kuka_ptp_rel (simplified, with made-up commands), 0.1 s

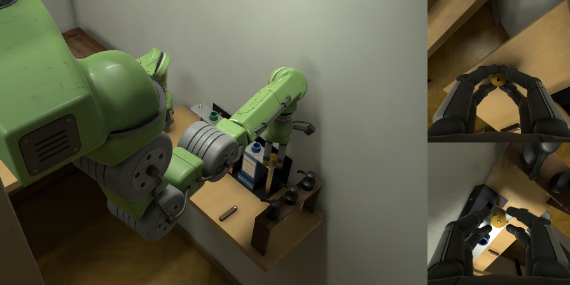R joints -9 14 63 18 142 115 -65, 597 -120 160, 1 0 -100, -81 -58 0, 27, tips 18 -22 147, 18 22 147, -18 22 147, -18 -21 147. L joints 14 5 45 32 150 98 -80, 533 307 15, 0 0 -100, 80 -60 0, 0, tips 18 8 146, 18 -8 147, -18 -10 147, -18 8 147. Torso joints 829. Base. Camera -161 -617 1089, 51 49 -71, 73 -69 5

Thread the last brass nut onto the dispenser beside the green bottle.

R: PTP_REL {A1 0.00, A2 -0.06, A3 0.06, A4 0.02, A5 -0.01, A6 0.01, A7 -0.01}
R: GRIP(27.8)
L: PTP_REL {A1 0.02, A2 -0.07, A3 0.15, A4 0.06, A5 -0.07, A6 0.22, A7 0.14}
L: GRIP(0.0)
L: SET_thumb({thumb_x 0.0, thumb_y -2.2, thumb_z -2.2})
L: SET_index({index_x 0.0, index_y 3.4, index_z -2.6})
L: SET_middle({middle_x 0.0, middle_y 3.5, middle_z -2.5})
L: SET_ring({ring_x 0.0, ring_y -3.7, ring_z -2.6})
